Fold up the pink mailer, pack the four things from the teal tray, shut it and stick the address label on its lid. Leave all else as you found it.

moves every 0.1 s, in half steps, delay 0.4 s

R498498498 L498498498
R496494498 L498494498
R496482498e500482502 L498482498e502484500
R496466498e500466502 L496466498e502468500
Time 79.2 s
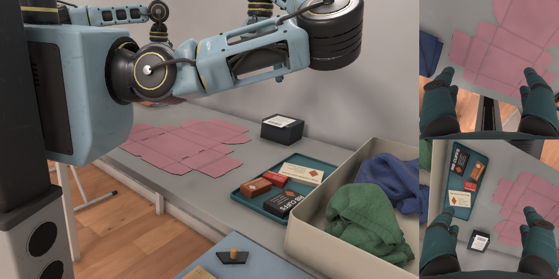C523 R532531439500600500405500532112t519434631i519566631m481566631r481434631e548503369 L462552500500600500595500468112t519566631i519434631m481434631r481566631e389508480

R498448498e500450502 L496450498e502452500
R498436498e498440502 L496436498e504444498
R498434498e498438504 L498434498e504442498
R498436500e498440502 L498436498e504442498
R498444500e500444502 L498444500e502446500
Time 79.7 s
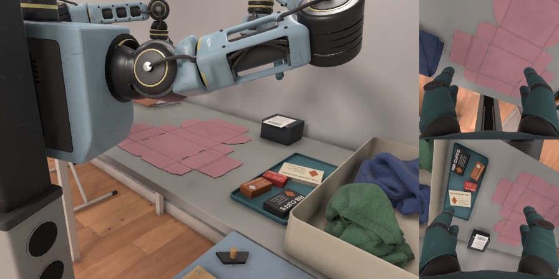C523 R532528439500600500405500532112t519434631i519566631m481566631r481434631e548498369 L462549500500600500595500468112t519566631i519434631m481434631r481566631e389504480

R498444498e500444502 L498444500e502446500
R496444498e500444500 L498446498e502446500
R496444498e500444502 L496446498e502446500
R496452498e500448500 L496452498e500450500
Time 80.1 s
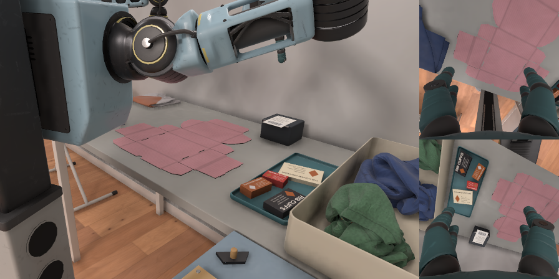C523 R532517439500600500405500532112t519434631i519566631m481566631r481434631e548488369 L462538499500600500595500468112t519566631i519434631m481434631r481566631e389494479

R498466498e502460500 L496466498e500460502
hold
hold
hold
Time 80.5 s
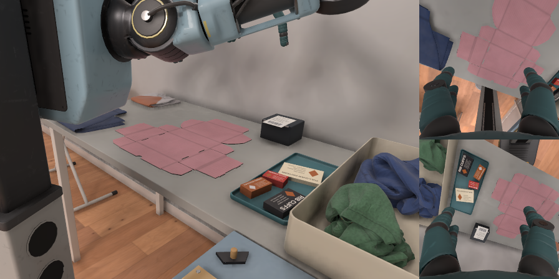C523 R532508439500600500405500532112t519434631i519566631m481566631r481434631e548479369 L462529500500600500595500468112t519566631i519434631m481434631r481566631e389485479

hold
hold
B499501497
R496498498 B495506486
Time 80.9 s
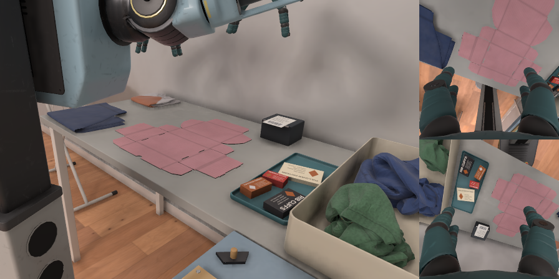C523 R532505439500600500405500532112t519434631i519566631m481566631r481434631e548477369 L462526500500600500595500468112t519566631i519434631m481434631r481566631e389482480

B490514470
B485521455
B480526444
B478530436
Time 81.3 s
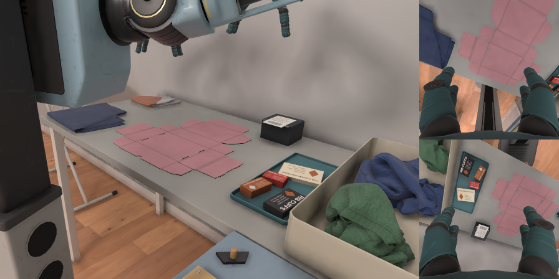C523 R532505437500600500406500533112t519434631i519566631m481566631r481434631e547477366 L463526499500600500594500467112t519566631i519434631m481434631r481566631e389482480

B477532432
B478531433
B480528439
B483524448
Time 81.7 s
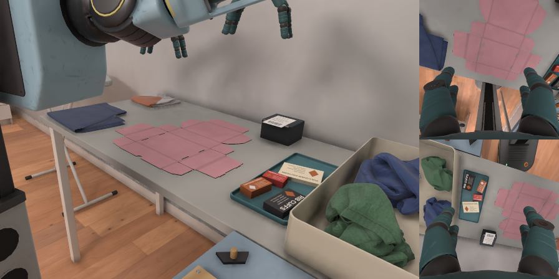C523 R526505414500600500412500548112t519434631i519566631m481566631r481434631e530477342 L468526486500600500588500452112t519566631i519434631m481434631r481566631e392482480

B487518461
B492511476
hold
hold
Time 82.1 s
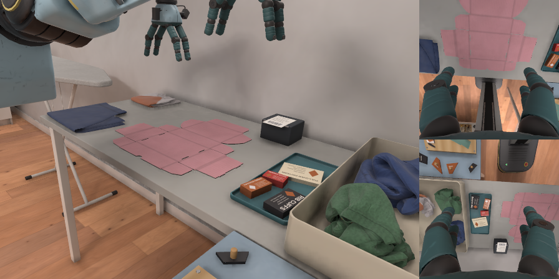C523 R516505390500600500423500564112t519434631i519566631m481566631r481434631e506477319 L473526472500600500577500436112t519566631i519434631m481434631r481566631e397482480

hold
hold
hold
hold
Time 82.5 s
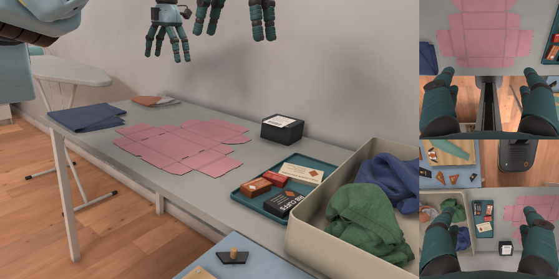C523 R513505385500600500426500567112t519434631i519566631m481566631r481434631e500477315 L473526469500600500574500433112t519566631i519434631m481434631r481566631e398482480

hold
hold
hold
hold
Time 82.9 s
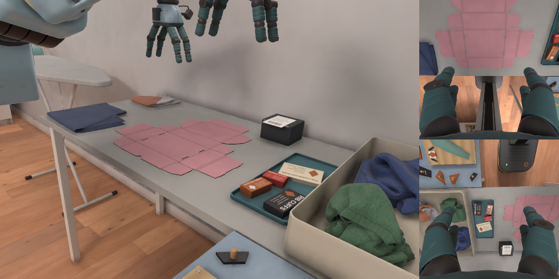C523 R513505385500600500426500567112t519434631i519566631m481566631r481434631e500477314 L473526468500600500574500433112t519566631i519434631m481434631r481566631e398482480

hold
hold
hold
hold
